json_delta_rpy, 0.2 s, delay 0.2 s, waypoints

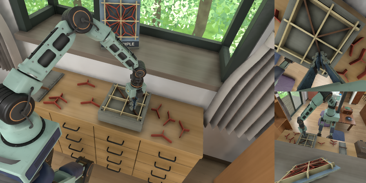R 448 -331 109, 1 1 -100, 72 -70 0, 5. Base. Camera -269 -451 934, 71 11 -69, 26 -96 12

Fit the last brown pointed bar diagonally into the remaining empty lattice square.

{"arm": {"position": {"x": 0.0, "y": 0.1, "z": -1.0}, "rotation": {"roll": -0.4, "pitch": 0.2, "yaw": -0.2}, "grip": 0.13}, "base": {"forward": -0.2, "left": 0.2, "turn_left": 0.0}}
